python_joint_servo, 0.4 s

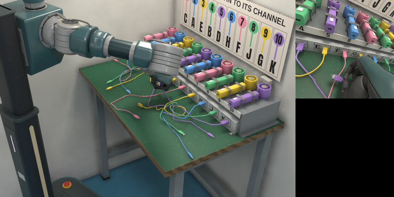R joints 82 71 -114 127 -150 71 -56, 449 -266 47, 10 19 -98, 71 -70 -6, 0, tips 15 40 106, 20 53 108, 7 45 63, -10 43 56, -22 42 51. Torso joints 701. Base. Camera -626 -1095 892, 64 54 -55, 65 -76 0
arm.servo_j([1.426, 1.246, -1.986, 2.212, -2.623, 1.231, -0.981])
arm.gripper.move(0.000)
arm.move_thumb(0.015, 0.040, 0.106)
arm.move_index(0.020, 0.053, 0.108)
arm.move_middle(0.007, 0.045, 0.063)
arm.move_ring(-0.010, 0.043, 0.056)
arm.move_little(-0.022, 0.042, 0.051)
torso.move(0.701)
base.move(0.000, 0.000, 0.000)

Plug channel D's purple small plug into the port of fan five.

arm.servo_j([1.441, 0.996, -1.916, 2.129, -2.394, 1.615, -0.518])
arm.move_thumb(0.021, 0.060, 0.092)
arm.move_index(0.023, 0.034, 0.094)
arm.move_middle(0.007, 0.044, 0.063)
arm.move_ring(-0.011, 0.043, 0.056)
